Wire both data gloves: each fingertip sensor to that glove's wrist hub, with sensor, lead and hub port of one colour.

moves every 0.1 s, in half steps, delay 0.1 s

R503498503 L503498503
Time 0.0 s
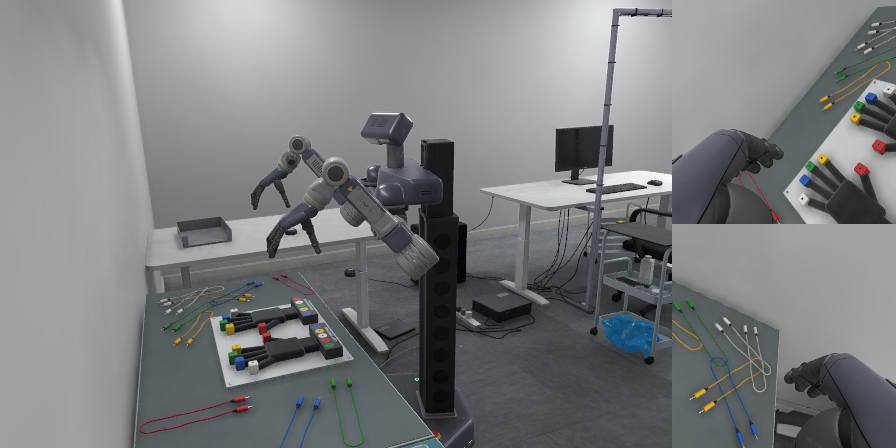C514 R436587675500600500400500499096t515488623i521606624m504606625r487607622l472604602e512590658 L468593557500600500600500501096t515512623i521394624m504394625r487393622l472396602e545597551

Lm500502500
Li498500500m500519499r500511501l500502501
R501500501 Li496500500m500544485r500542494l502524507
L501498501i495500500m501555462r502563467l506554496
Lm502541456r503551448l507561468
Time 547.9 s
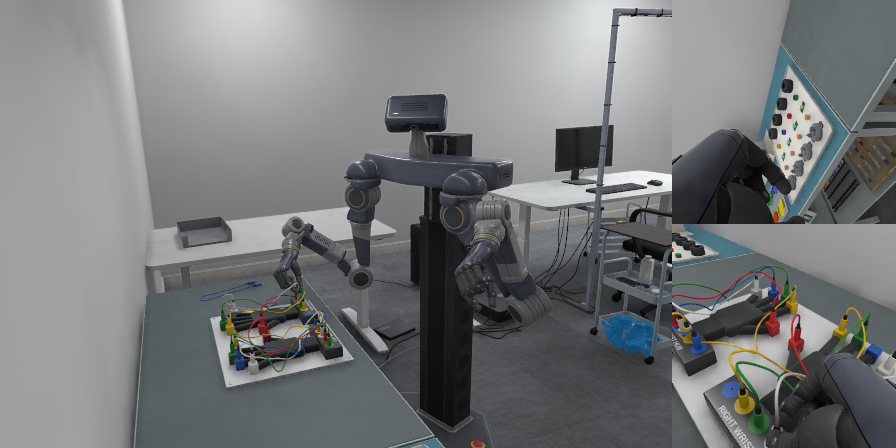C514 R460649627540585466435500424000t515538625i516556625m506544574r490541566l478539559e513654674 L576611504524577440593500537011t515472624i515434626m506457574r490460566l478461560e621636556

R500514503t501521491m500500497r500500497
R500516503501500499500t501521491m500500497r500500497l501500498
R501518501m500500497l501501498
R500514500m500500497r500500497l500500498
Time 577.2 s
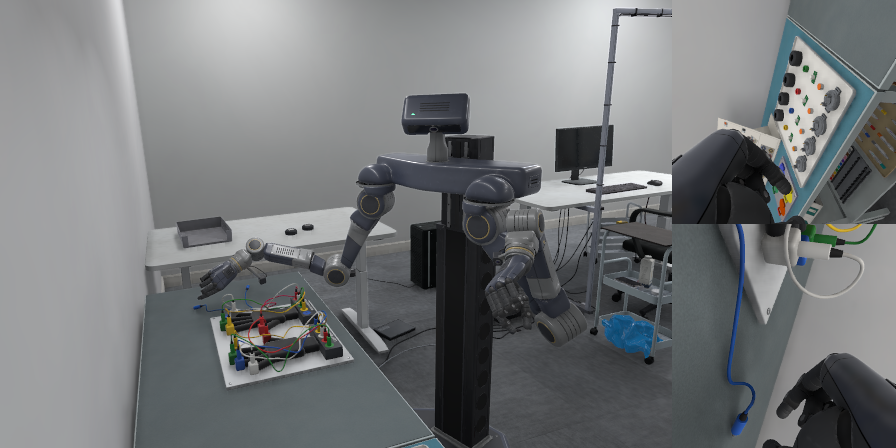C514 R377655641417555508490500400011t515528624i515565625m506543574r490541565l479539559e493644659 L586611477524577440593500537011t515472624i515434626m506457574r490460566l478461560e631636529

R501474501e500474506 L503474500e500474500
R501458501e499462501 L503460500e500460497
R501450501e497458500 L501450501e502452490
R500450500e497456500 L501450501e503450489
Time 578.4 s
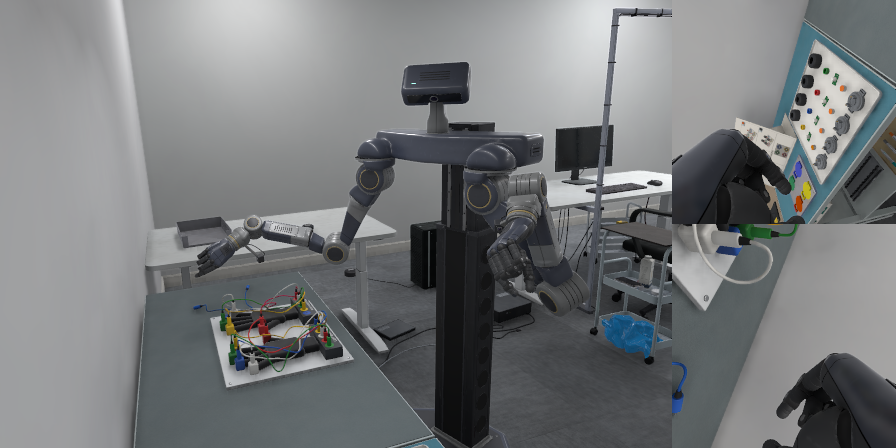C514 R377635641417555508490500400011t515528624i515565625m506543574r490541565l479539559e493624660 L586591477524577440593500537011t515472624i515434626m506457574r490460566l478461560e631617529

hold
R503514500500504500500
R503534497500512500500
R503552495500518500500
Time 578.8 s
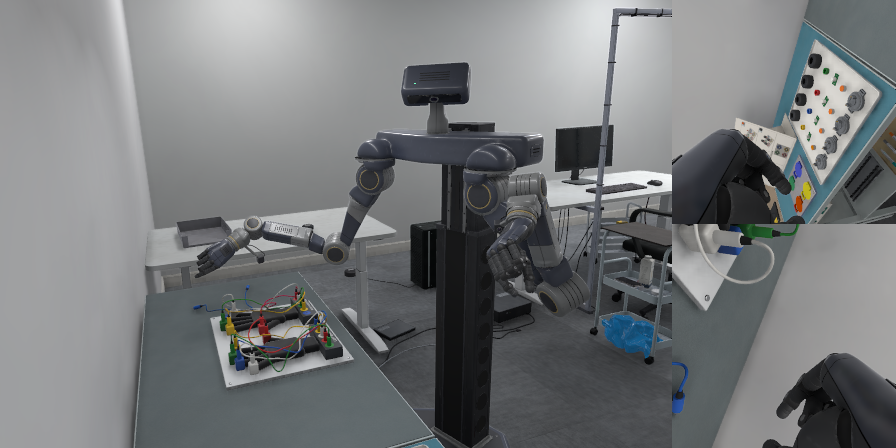C514 R377637641417555509489500401011t515528624i515565625m506543574r490541565l479539559e494624659 L586591477524577440593500537011t515472624i515434626m506457574r490460566l478461560e631617529

R502562493500520500500
R500564494500520500500
R499560496500516500500 L501498501
R497548500500510500500
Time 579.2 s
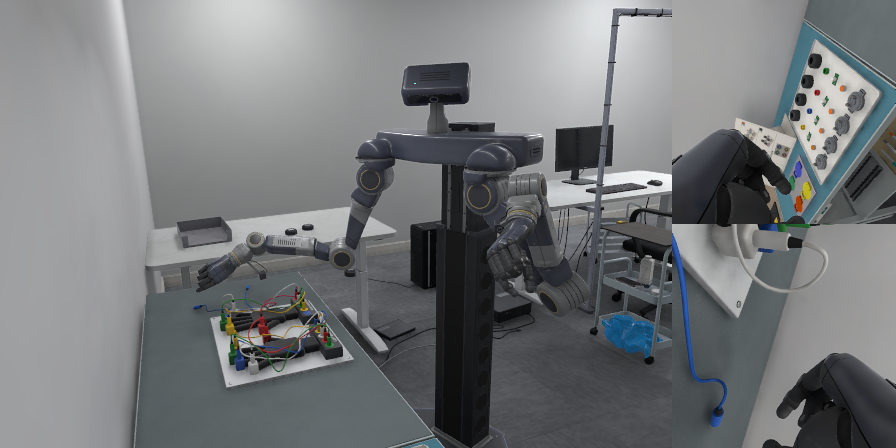C514 R377648640419555519477500403011t515528624i515565625m506543574r490541565l479539559e498628655 L586591477524577440593500537011t515472624i515434626m506457574r490460566l478461560e631617529

R496534501500506500500
R499518501
hold
hold
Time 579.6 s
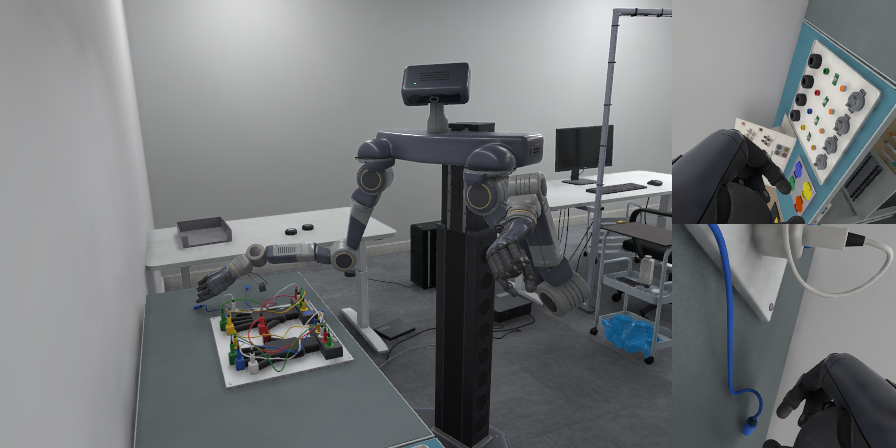C514 R376658640421556525470500405011t515528624i515565625m506543574r490541565l479539559e499628653 L586591477524577440593500537011t515472624i515434626m506457574r490460566l478461560e631616529

hold
R496502504495498488500t500501500i500498500
R490506504491498475500t500506499i501493499m500500499r500500499l500500499
R488506505489498472500t500501500i500498500m500501500r500500501l500499500
R490510504489498472500t500507498i501493498m500500499r500500499l500500499
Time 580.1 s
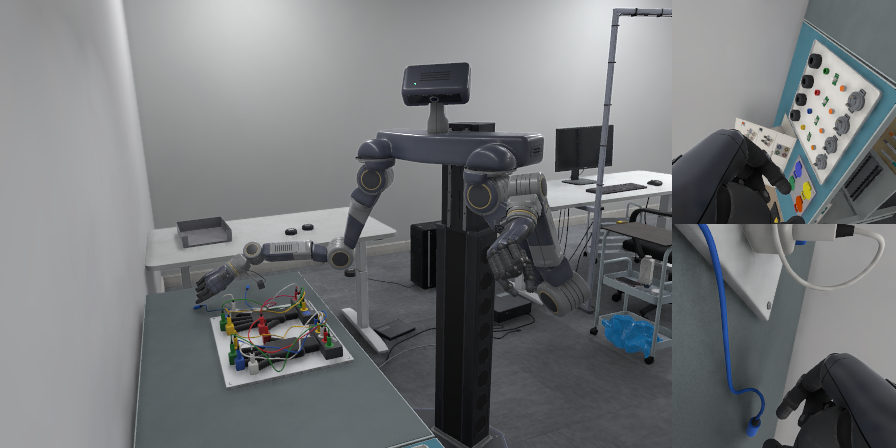C514 R375659640426563523470500404008t516530624i516563625m506543574r490541565l479539559e495626654 L586591477524577440593500537011t515472624i515434626m506457574r490460566l478461560e631616529

R491510505490498477500t499498501i499503501m500500501r500500501l500500501
R493510504493498480500
R496508501494498484500i499504501
R499506501496498490500t500499500
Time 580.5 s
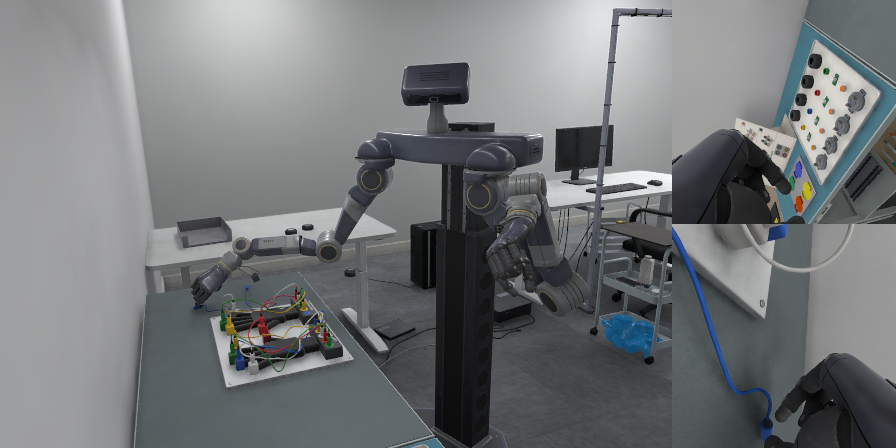C514 R373663641439577517472498404007t515531624i515562626m506543574r491540566l479539560e486620657 L585591477524577440593500537011t515472624i515434626m506457574r490460566l478461560e631616529

R499506501
R499506501499500499500
R501506501
R501504501
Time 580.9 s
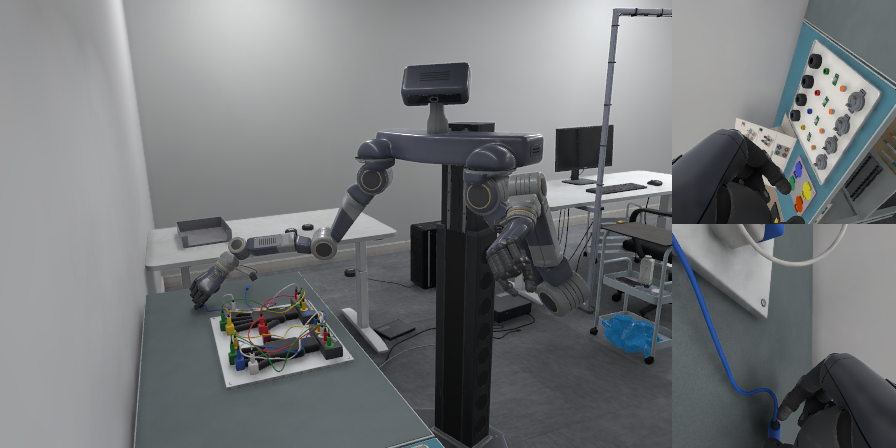C514 R373665641442580515473498404008t515530624i515563625m506543574r490541566l478539560e483618657 L585591477524577440593500537011t515472624i515434626m506457574r490460566l478461560e631616529

hold
hold
hold
Rt500505500i500495500
hold
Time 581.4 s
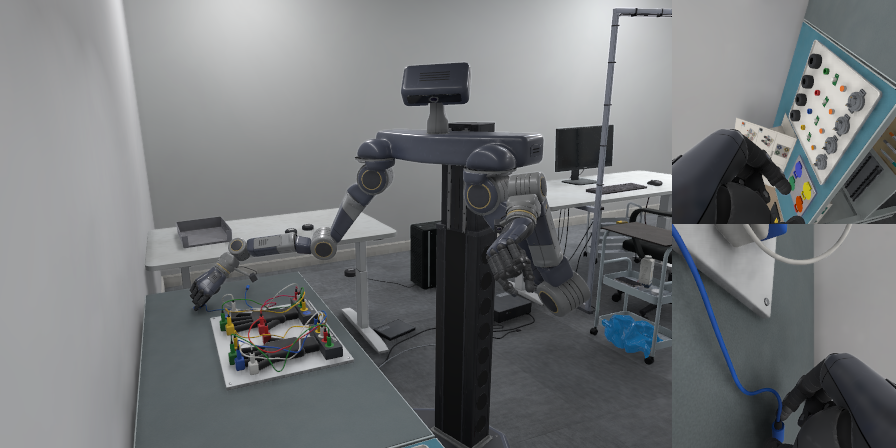C514 R373666641443581514472497404008t515530624i515563625m506543574r490541566l478539560e483618657 L586591477524577440593500537011t515472624i515434626m506457574r490460566l478461560e631616529

Ri501495500
Rt500504500i501495500
Rt500501499i500497499
Rt501506498i501494497m500500498r500500498l500500498
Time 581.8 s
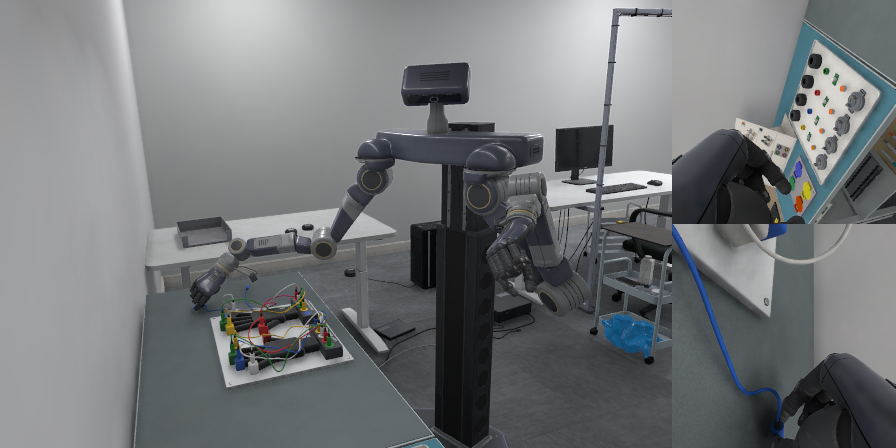C514 R373665641442581514472497404002t515534625i516558626m506543574r490541566l478539560e483618657 L586591477524577440593500537011t515472624i515434626m506457574r490460566l478461560e631616529

Rt501508497i501492496m500500497r500500497l501500497
Ri501493498m500500497
Rm500500497r499500497l501501497
Rm500500497r499500497
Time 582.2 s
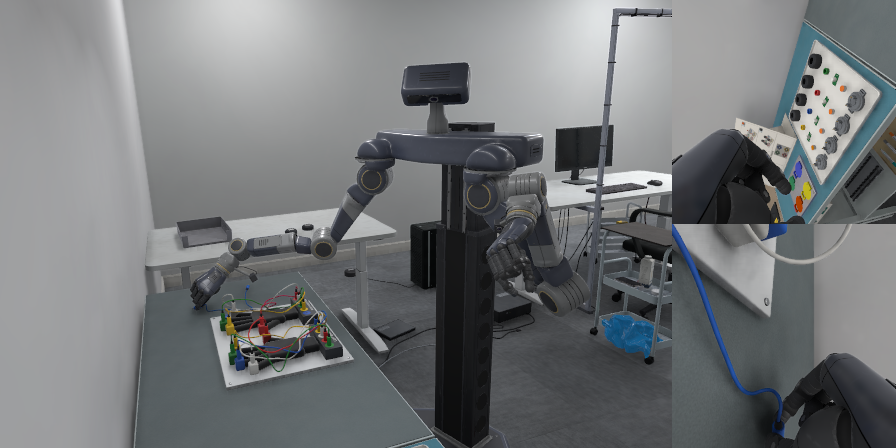C514 R373666641442581514472497404001t515535624i516557625m507544571r491540563l479539557e483618657 L585591477524577440593500537011t515472624i515434626m506457574r490460566l478461560e631616529

Rm500500497l500500498
Rm500500497r500500497l500500498
hold
Rm500500497r500501497l500501498
hold
Rm500500497r500501498l500501498
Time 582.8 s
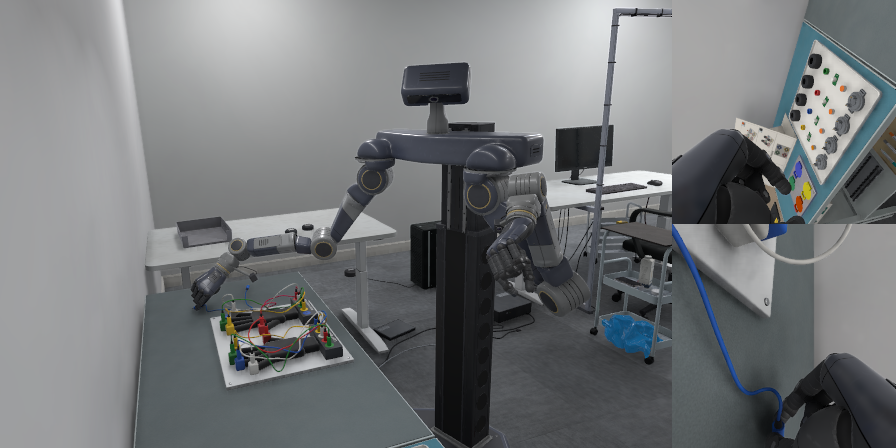C514 R373666641442581514472497404001t515535624i516557625m507544566r490541558l478540553e483618657 L585591477524577440593500537011t515472624i515434626m506457574r490460566l478461560e631616529

hold
R503490500t501511497i502488496m500501498r500501499l500501499
R503478500t502514496i503486495
R504462499499502496500t502515495i503485494r500501499
R509450492498508489500m500500499r500501499
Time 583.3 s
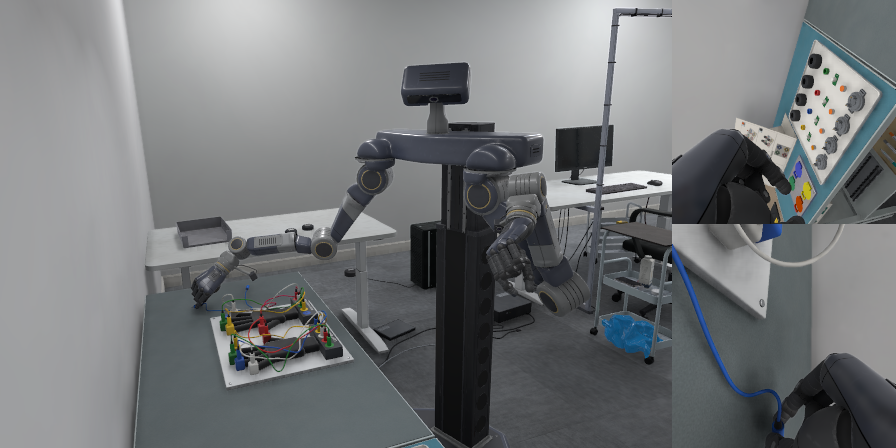C514 R373663641442580514472497404001t515535624i516557625m507545563r490542557l478542551e483618657 L585591477524577440593500537011t515472624i515434626m506457574r490460566l478461560e631616529

R512446484495514483500
R517452477493518477500
R520460474490520474500
R521468473489522472500
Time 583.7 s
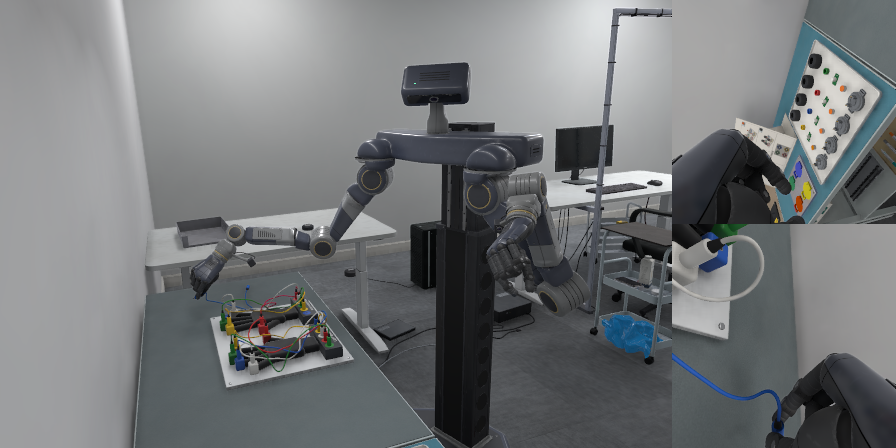C514 R375654638452586516465498406000t515536624i517557625m507545563r490543556l478542551e481617657 L586591477524577440593500537011t515472624i515434626m506457574r490460566l478461560e631616529

R521470473487522474500
R523474474484522474500
R524476473484522474500
R524478473484520476500
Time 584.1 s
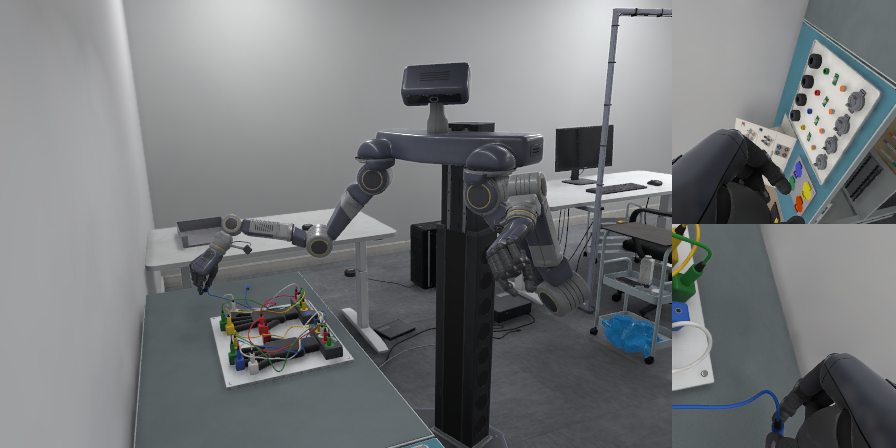C514 R381647631476596513448498415000t515536624i517557625m507545563r490543556l478542551e478615656 L585591477524577440593500537011t515472624i515434626m506457574r490460566l478461560e631616529

R523478474484520476500e493492498
R525480475481522476500
R525482475480522478500
R525484475480520478500
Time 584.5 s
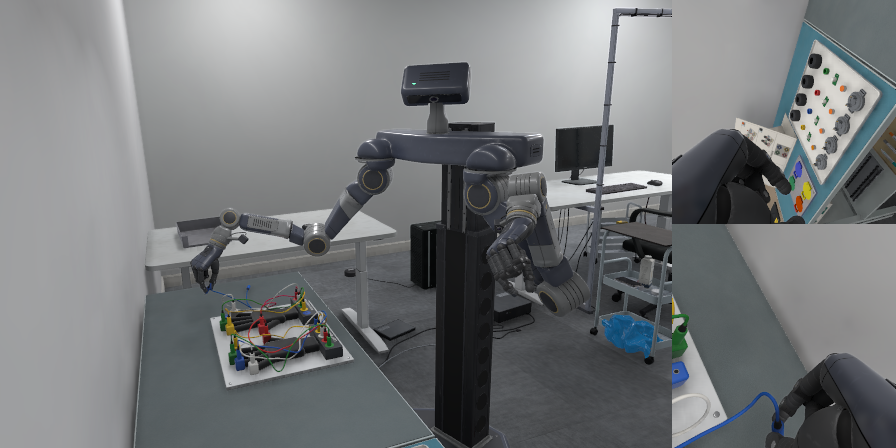C514 R386643626493600505436499423000t515536624i517557625m507545563r490543556l478542551e477614654 L586591477524577440593500537011t515472624i515434626m506457574r490460566l478461560e631616529

R525484475480520480500
R525486475480522480500
R527486476478522482500t503515495
R525486477477522483500
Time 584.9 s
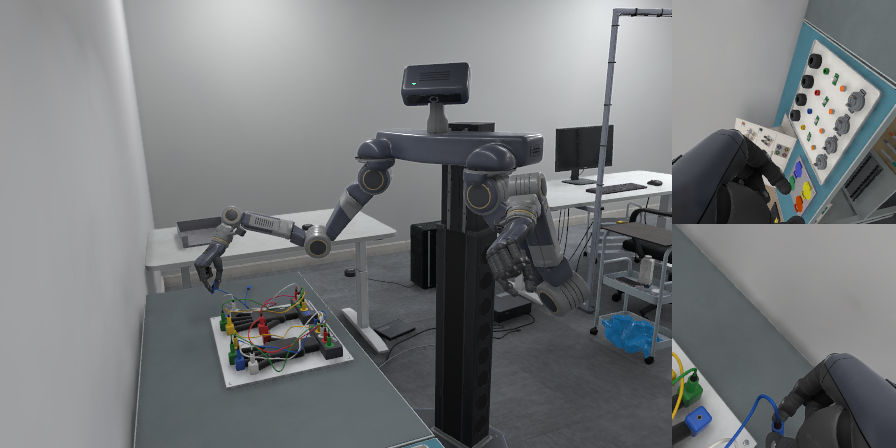C514 R393640618510599487423500437000t515536624i517557625m507545563r490543556l478542551e478615652 L585591477524577440593500537011t515472624i515434626m506457574r490460566l478461560e631616529

R525490477477522483500
R525492477475520484500
R527498479474520486500
R527502479475522487500
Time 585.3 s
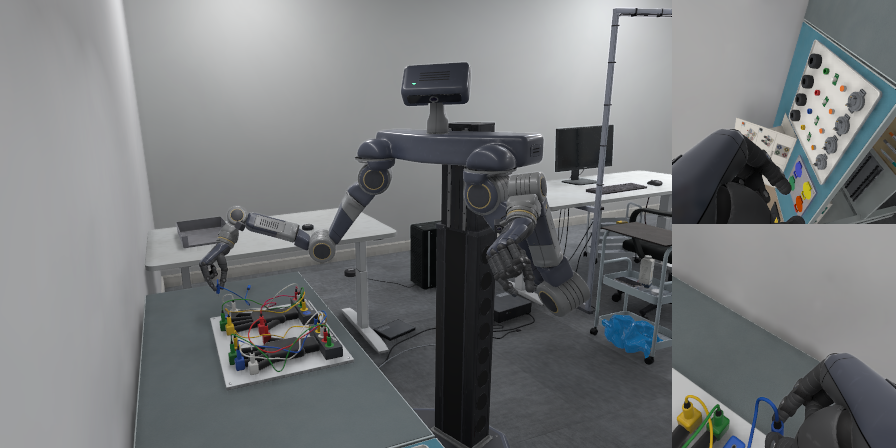C514 R399637612519593467413500450000t516535624i517557625m507545563r490543556l478542551e482619650 L586591477524577440593500537011t515472624i515434626m506457574r490460566l478461560e631616529

R524514481477520489500
R519532485479516492500
R512544492485512495500
R506544497
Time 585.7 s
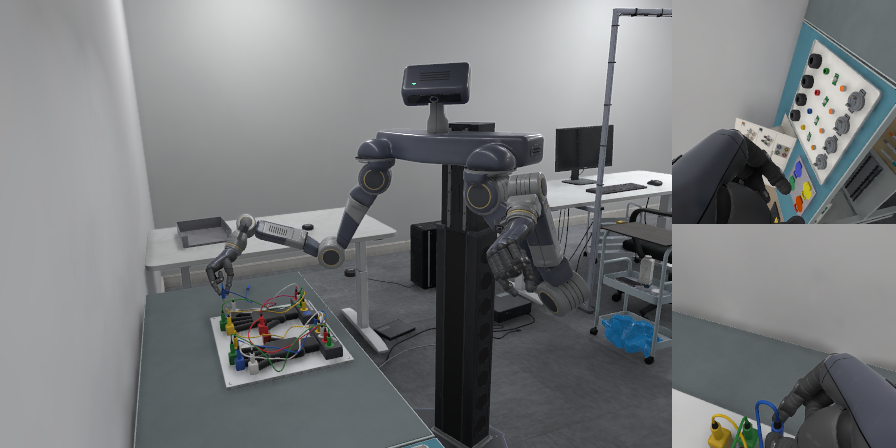C514 R404641607520583448407500464000t516535624i517557625m507545563r490543556l478542551e490625647 L586591477524577440593500537011t515472624i515434626m506457574r490460566l478461560e631616529

R503534500
hold
hold
hold
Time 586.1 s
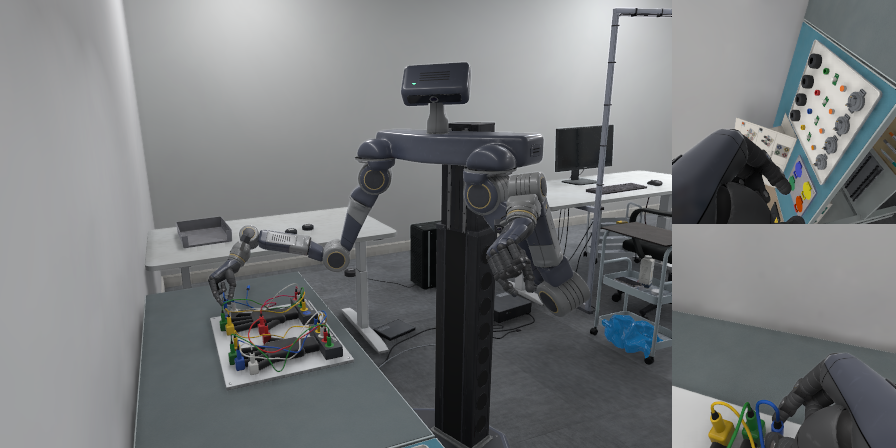C514 R404648607519582445406500466000t516535624i517557625m507545563r490543556l478542551e493626647 L585591477524577440593500537011t515472624i515434626m506457574r490460566l478461560e631616529

R501504501503500500500
R500510500
R500510500503500500500
hold
